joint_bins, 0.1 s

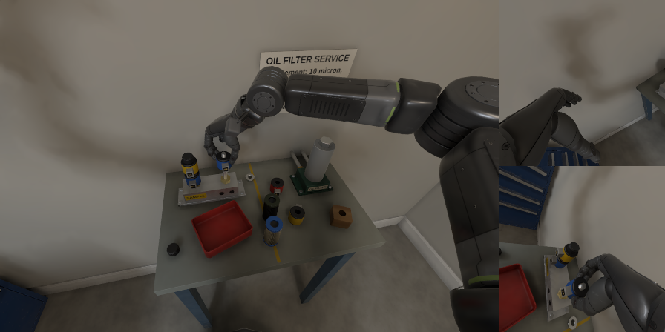R joints 110 34 -99 96 93 -51 13, 539 -45 944, -1 0 -100, 63 77 0, 32, tips 15 22 124, 23 68 125, 7 69 125, -10 43 56, -22 42 51. L joints 120 63 -64 94 85 -104 29, 467 369 1188, 0 0 -100, -100 0 0, 96, tips 15 12 123, 21 -106 124, 4 -106 125, -13 -107 122, -28 -104 102. Torso joints 217. Base. Head -12 38. Camera 135 -17 1306, 69 -17 -70, -21 -98 3

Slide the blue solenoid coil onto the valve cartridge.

125 128 125 129 124 132 130 46 128 128 128 128 128 128 128 128 128 128 128 128 128 128 128 128 128 128 128 128 128 128 255 128 128 128 128 128 128 128 128 128 128 128 128 128 128 128 128 128 128 128 128 128
